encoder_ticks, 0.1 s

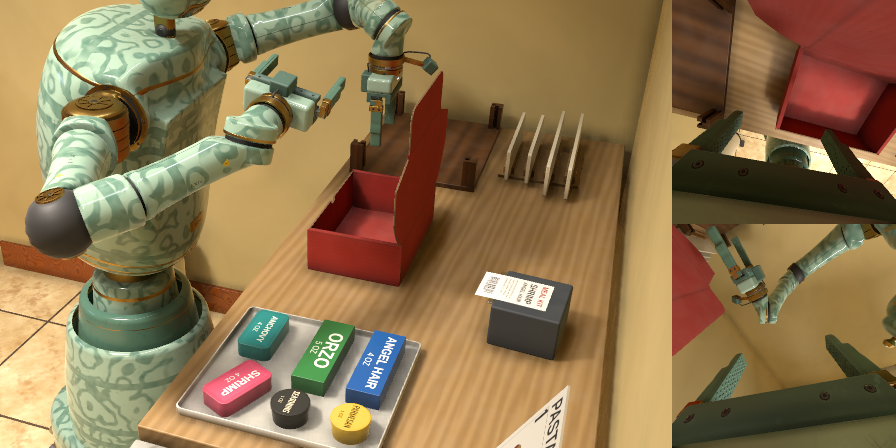R joints 101 73 -74 129 2 32 -85, 431 -112 377, 11 98 18, -98 7 19, 110. L joints 119 36 -89 102 144 -120 108, 509 149 187, 0 0 -100, 0 -100 0, 110. Torso joints 207. Base. Camera 830 -1368 832, -23 84 -49, 96 27 2
3193,2884,1205,3514,2069,2408,1085,110,3403,2453,1036,3204,3691,687,3273,110,207,0,0,2048

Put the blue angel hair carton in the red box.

3132,2926,1249,3527,2293,2241,1205,110,3403,2453,1036,3204,3692,687,3273,110,207,0,0,2048
